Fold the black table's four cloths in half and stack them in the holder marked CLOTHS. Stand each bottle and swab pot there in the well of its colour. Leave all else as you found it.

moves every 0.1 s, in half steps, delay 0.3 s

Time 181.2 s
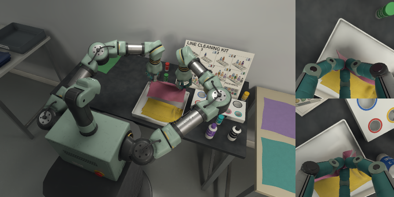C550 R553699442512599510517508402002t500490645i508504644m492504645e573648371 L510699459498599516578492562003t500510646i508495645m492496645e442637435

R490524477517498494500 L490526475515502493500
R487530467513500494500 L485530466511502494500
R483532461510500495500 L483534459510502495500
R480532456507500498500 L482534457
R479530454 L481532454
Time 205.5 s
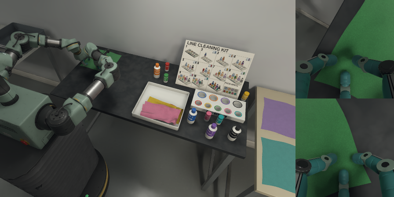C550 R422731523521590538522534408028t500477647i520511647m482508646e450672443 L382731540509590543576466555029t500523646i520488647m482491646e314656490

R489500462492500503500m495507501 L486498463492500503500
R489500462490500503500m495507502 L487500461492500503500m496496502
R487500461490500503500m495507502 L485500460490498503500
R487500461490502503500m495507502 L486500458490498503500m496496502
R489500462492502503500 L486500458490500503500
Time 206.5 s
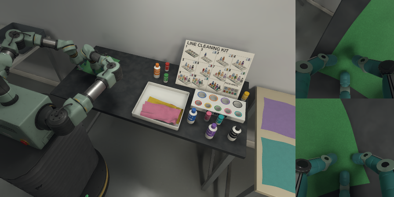C550 R418731511518594529520526405029t500477647i520511647m481511646e454670440 L377731527506594534577474559029t500523646i520488647m481490646e309652489

R490502470493500502500m494507503 L491500469495500502500m494494502
R491502473493500502500m494507503 L492500471495500502500m494493502
R492500476m493507503 L492500476495500502500
R496494483495500502500 L496494483495500502500m494493503
R497488490495500502500 L497486490
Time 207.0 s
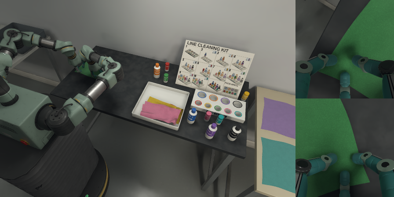C550 R416731504516595525520522404030t500477647i520511647m481511646e456669439 L375731520504596529577479560029t500523646i520488647m481490646e308651489

R499480497 L500478496495500502500m494494503
R500474500496500500500 L502474501m495496502
R499470502496500500500 L503470503496500500500m499500500
R501472503m503496499 L501472503m504504498
Rm505494498 L500480500497500501500m505505498
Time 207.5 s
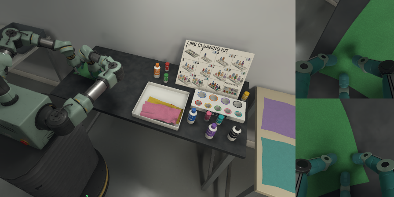C550 R415730501515597521519518404033t500477647i520511647m477515648e456668439 L374730517502597526577482561033t500523646i520488647m477484648e307650489

R500488500
Rm504497498
hold
hold
hold
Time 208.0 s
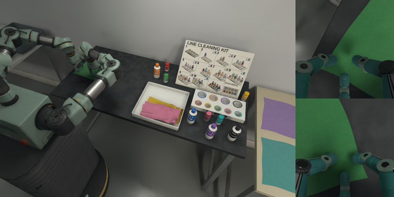C550 R415727502515597519519516403032t500477647i520511647m478513648e455665439 L374726517502597524578484561031t500523646i520488647m479487647e308648488

R504498501497502501500t500492500i507504500m493504500 L500498504t500509500i507496500m493496499
R509498504t500490500i508505500m491505500 L502498511497500501500t500510500i508495500m492496500
R514500508495504502500 L504500519495502502500
R517500511495504502500i504503500 L505500521493502502500
R520502514494506504500 L505500526493504502500i502499500m498499500
R520500514492506503500 L504500527493504502500
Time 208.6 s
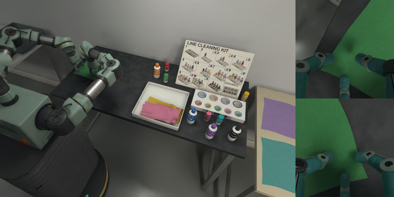C550 R416726502514597518518515403044t500469647i526515647m474515647e455665439 L375726518501597523578485561044t500531646i526485647m474485647e308648488

R522500515492506503500 L506500530494504504500
R524500516492506503500 L505500532494504504500
R525502518492506503500 L506502534492504505500
R525502518492506503500 L506502534492504503500
R525502518492506503500 L508502535492506503500
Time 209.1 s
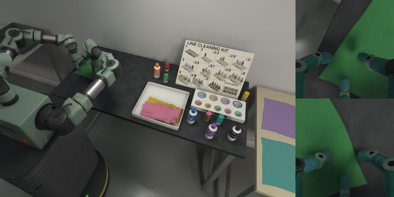C550 R420727505513598513514511402050t500467647i528517647m471517647e454666440 L376727524500598518579489560050t500533646i528483647m472484647e311650489

R525502518492506503500 L508500535492506503500
R525502518490506503500 L506500534492506503500
R523502517490506503500 L507502533492504503500
R522504515492506503500 L506504530492504503500
R517508511 L504508523
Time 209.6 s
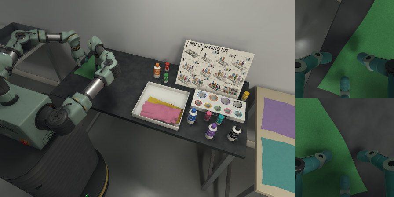C550 R425728509510599507510506401050t500467647i528517647m471517647e451666442 L377728531498599512582495558050t500533646i528483647m472484647e318653489

R511514504 L503512514
R506518500 L502516507
R501518498500500500500 L499518502500502500500
R501516498 L498518499
hold
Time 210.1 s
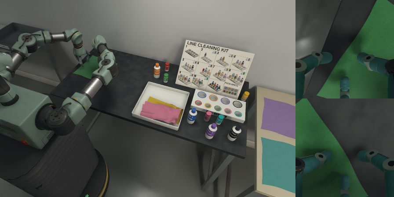C550 R428729512509600502507501400050t500467647i528517647m471517647e448667444 L378729536496600508583499556050t500533646i528483647m472484647e325657488

R499504497 L499504497500500500500
hold
hold
Rm500499501
hold
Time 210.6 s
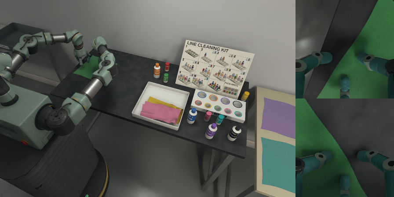C550 R429732512508600502507501400050t500467647i528517647m472517646e447669444 L378732537496600508583499555050t500533646i528483647m472484646e326659488

R501502498t500503500i498498500m502498501 Lt500497500i498502500m502501500
R501502503t500504499i496497499m503498500 L502502501i496503499m504502499
R502504507t500503500i498499500m502498500 L505502504i498501500m502501500
R502504507t500504499i496498499m504497499 Lt500498499i496502499m504503499
Rt500501500i499500500m500498500 L503500503t500500501i500500501m501502500
Rt500499500i501500500m501496500 Lt500498499i497502499m502503499
Rt500499500 Lt500495499i494503498m506505498
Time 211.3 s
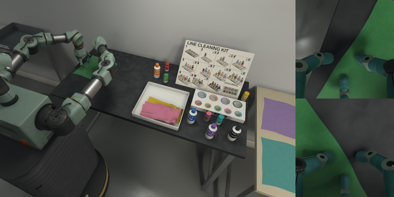C550 R428732512508600502507501400045t500470646i526515646m473518647e447669444 L379732537496600508583499555045t500530646i526485646m473483646e327660488

Rm502494500 Lt500501500i501499500m500502501
Lt500502501
R502502501t500504500i497499500m499496500 L501498498t500500501i501500501m500501501
R502502505t500502499i497499499m502496499 L504500501t500498500i497502500m501501500
R503502510t500505499i493496498m506494498 L507500503t500495499i493504498m504503499
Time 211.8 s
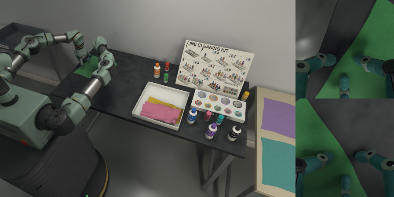C550 R428732513508600501507501400045t500470646i526515646m473519646e446669445 L379733537496600508583499555037t500526645i522487645m477486645e328661488

Rt500500501i499500500m500497500 Lt500499500i499500500m500501500
Rt500503499i497498499m503496499 L504500501t500496499i497502499m504504499
R500500500t500500501i501501502m500498501 Lt500500501i501499501m499501501
Rm501497501 Lt500497499i496502499m503504499
Rm501497501 Lt500502501i502499501m498501501
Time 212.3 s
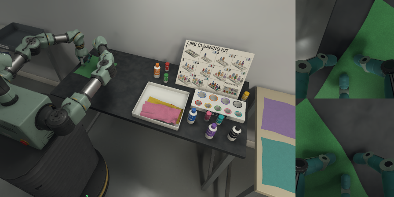C550 R429732514508600501507501400037t500474646i521512645m475516645e445669446 L380733538496600508583499555034t500525646i520488645m479486645e329661488

Rm502497501 Lm498501501
Rt500503499i496497498m501497499 Lm497500502
Rt500504500i496498500m502496501 Lt500497500i499501500m500502501
R500502504i497498500m503496500 L502500501t500497499i497502499m501502500
R502502507m502496501 L505500504t500494498i493504498m505504498
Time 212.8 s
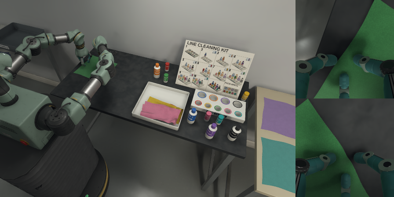C550 R429732514508600502507501400038t500474647i523513647m476516646e444669446 L380733538496600508583499555033t500525646i520488646m479487646e330661488

Rm500497500 Lt500499500i500500501m500501500
R502504505t500504499i495497498m504494498 L505500504t500497499i497501499m504504498
Rt500501499i499499499m501496499 Lt500501501i502499501m500501501
Rt500504499i495497498m505493498 Lt500499500i498501499m501502500
Rt500498501i502501501m503495501 L499498497t500497499i495503498m504503499
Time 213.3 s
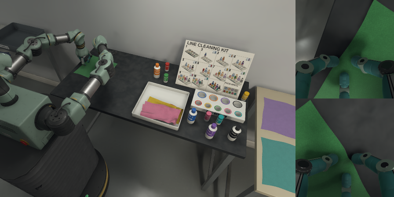C550 R429732515508600501507501400032t500478647i519511647m477517647e443669446 L381733539496600508583499555026t500521645i517490645m481488645e331662487

Rt500501500i499499500m501496500 Lt500500501i500500501m499501500
Rt500504498i495497498m505495498 Lt500497499i497502499m503503499
R501502498t500505498i495497498m503495498 Lt500503501i504498502m497499502
Rt500502499i497499499m502497499
Rt500499501i501501501m499499501
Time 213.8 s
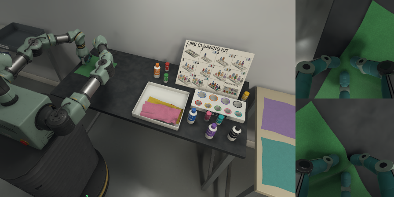C550 R429732516508600502507501400026t500480646i517510646m479514646e442669446 L381733539496600508583499555022t500520646i516491645m483490645e332662487

Lm497499502
Rt500498501i503501501m498500501 L498496495m496498502
Ri502501501 L500490496
L500484496
Rm498500501 L499480497m496498501
L499482497m499500500
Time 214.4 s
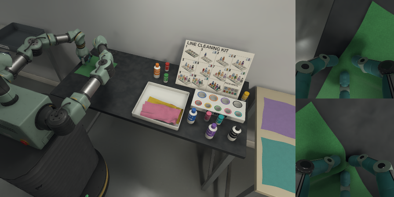C550 R429732516509600502507501400021t500483646i514508645m481512645e443670446 L381732539496600508583499555026t500522646i519489646m483490646e332662487

Rm497500501 L497486497m501501499
hold
hold
hold
Lm501500500
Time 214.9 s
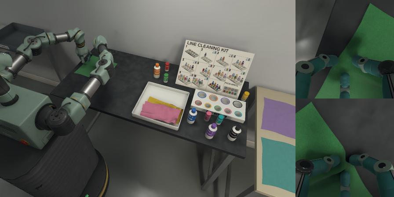C550 R429732516509600502507501400023t500482646i515509646m481512645e443670446 L381730540496600508583499555029t500522646i519489646m479488647e332661487

hold
hold
L496498494
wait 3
L499498497
hold
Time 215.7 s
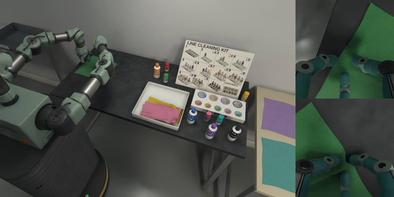C550 R429732516509600502507501400023t500482646i515509646m480512645e443670446 L381730539496600508583499555028t500522646i519489646m481489647e331660487

hold
L491498490t500506500i506496500m494497500
L483498483t500507500
Li506497500
L488498487
L494502493
L498506495
L499510497
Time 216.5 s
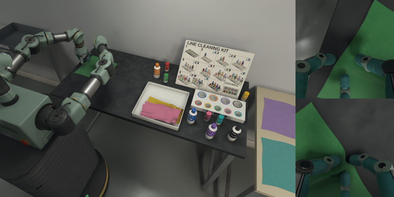C550 R429732516509600502507501400023t500482646i515509646m480512645e443670446 L379730538496600508583499555040t500528646i524486646m476486647e328659488

L499512497
L499512497
L499510497
hold
hold
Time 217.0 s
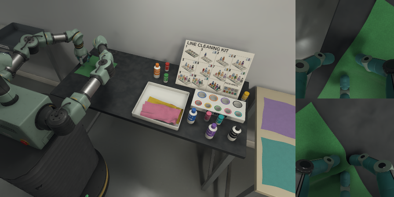C550 R429732516509600502507501400023t500482646i515509646m480512645e443670446 L379731537496600508583499555042t500529646i525486647m475486647e327659488

hold
L502504501t500499500i498501500m501500500
L505504504t500496499i494503498m505503499
Lt500499500i499500500m500501500
Lt500497499i495502498m505504498
Lt500499501i501500501m498501501
